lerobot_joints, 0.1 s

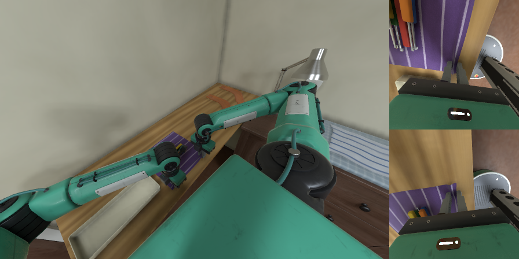R joints 74 80 -97 136 -109 77 -38, 363 -347 833, 1 -1 -100, -99 -12 -1, 14. L joints 71 -4 -93 105 71 -93 26, 341 -156 833, 0 0 -100, -99 -12 0, 13. Torso joints 602. Base. Head -43 45. Camera 111 -58 1395, 51 -49 -71, -69 -73 0
{"right_j1.pos": 74.2, "right_j2.pos": 79.7, "right_j3.pos": -97.1, "right_j4.pos": 136.0, "right_j5.pos": -109.5, "right_j6.pos": 76.7, "right_j7.pos": -38.2, "right_grip.pos": 13, "left_j1.pos": 70.6, "left_j2.pos": -4.1, "left_j3.pos": -93.5, "left_j4.pos": 105.3, "left_j5.pos": 70.7, "left_j6.pos": -92.9, "left_j7.pos": 26.2, "left_grip.pos": 12, "t1.pos": 601.7, "forward.pos": 0.0, "left.pos": 0.0, "turn_left.pos": 0.0, "pan.pos": -43.4, "tilt.pos": 44.9}

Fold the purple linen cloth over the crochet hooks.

{"right_j1.pos": 73.8, "right_j2.pos": 79.7, "right_j3.pos": -97.3, "right_j4.pos": 135.3, "right_j5.pos": -109.7, "right_j6.pos": 76.1, "right_j7.pos": -38.4, "right_grip.pos": 6, "left_j1.pos": 70.5, "left_j2.pos": -3.9, "left_j3.pos": -93.6, "left_j4.pos": 105.2, "left_j5.pos": 70.6, "left_j6.pos": -92.8, "left_j7.pos": 26.1, "left_grip.pos": 6, "t1.pos": 601.0, "forward.pos": 0.0, "left.pos": 0.0, "turn_left.pos": 0.0, "pan.pos": -43.3, "tilt.pos": 44.9}
